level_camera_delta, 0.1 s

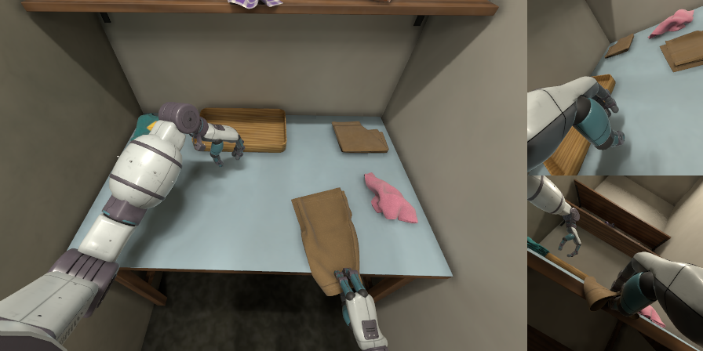R 223 716 199, -10 50 86, -7 -87 50, 1, tips 21 46 153, 29 68 155, 5 66 155. L -125 626 586, 0 100 0, -79 0 -62, 45, tips 21 -26 153, 30 -91 155, 6 -91 155. Base. Camera 1528, 0 78 63, 100 0 0

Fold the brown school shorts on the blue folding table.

R500500500499500500499t503523491i500483493m501492496 L500500500500500500499t500500500i500501500m500500500 B500500500
